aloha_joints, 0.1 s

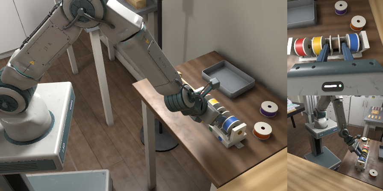R joints 5 39 -5 109 -74 -29 -132, 684 -7 850, 64 32 -70, 45 -89 0, 37. Torso joints 461. Camera 438 -685 1591, 0 73 -68, 100 -5 -4
[0.087, 0.684, -0.095, 1.897, -1.293, -0.501, -2.311, 0.34, 0.461]

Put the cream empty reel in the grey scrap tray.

[0.087, 0.685, -0.095, 1.896, -1.293, -0.500, -2.311, 0.29, 0.461]
